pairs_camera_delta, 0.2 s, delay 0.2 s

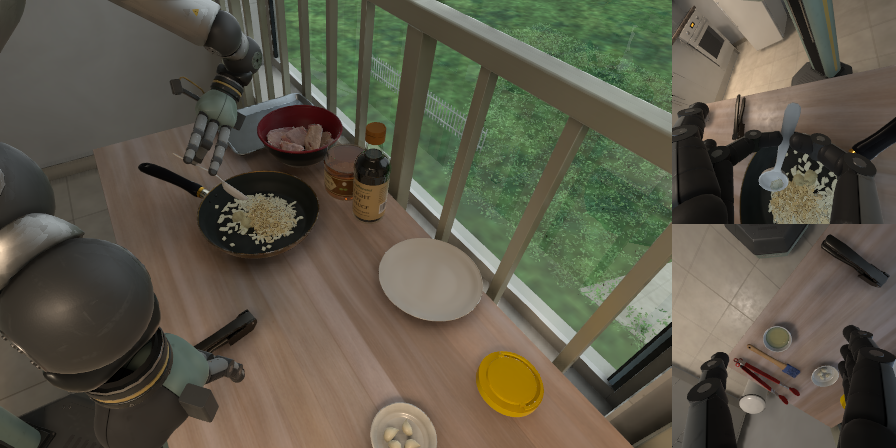R -152 209 410, -1 70 72, 27 -69 67, 126, tips 0 -75 145, 23 74 147, 0 74 147, -23 74 147. L -276 -115 796, -40 92 -7, -47 -14 87, 6, tips 0 15 129, 23 -87 140, 0 -9 131, -23 -87 140. Camera 666, 1 -69 -72

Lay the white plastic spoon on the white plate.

R: position x=+0 y=+0 z=+0 rotation rx=+0.1 ry=+0.0 rz=-0.1 | L: position x=+3 y=+15 z=+7 rotation rx=+9.9 ry=+14.2 rz=-3.0 grip=-6 thumb thumb_x=+0 thumb_y=-4 thumb_z=-2 index index_x=+0 index_y=+0 index_z=+1 middle middle_x=+0 middle_y=+4 middle_z=-2 ring ring_x=+0 ring_y=+0 ring_z=+0
